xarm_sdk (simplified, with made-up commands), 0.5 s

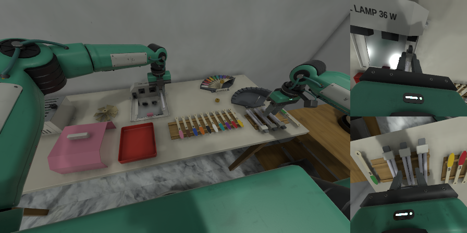R 414 -546 66, 0 0 -100, -1 100 0, 37. L 664 -47 71, 0 -1 -100, 1 -100 1, 16. Base. Head -12 49. Camera 131 -18 482, 64 -13 -75, -20 -98 0
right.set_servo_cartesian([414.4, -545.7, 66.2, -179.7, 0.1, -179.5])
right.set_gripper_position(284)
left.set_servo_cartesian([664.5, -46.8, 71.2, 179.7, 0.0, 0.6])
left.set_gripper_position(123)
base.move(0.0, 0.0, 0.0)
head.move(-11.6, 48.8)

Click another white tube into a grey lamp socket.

right.set_servo_cartesian([416.2, -548.4, 35.5, -180.1, 0.7, -179.4])
left.set_servo_cartesian([667.0, -46.1, 47.1, 180.3, 0.4, 1.1])
left.set_gripper_position(2)
base.move(0.0, -0.2, 0.0)
head.move(-11.4, 48.7)
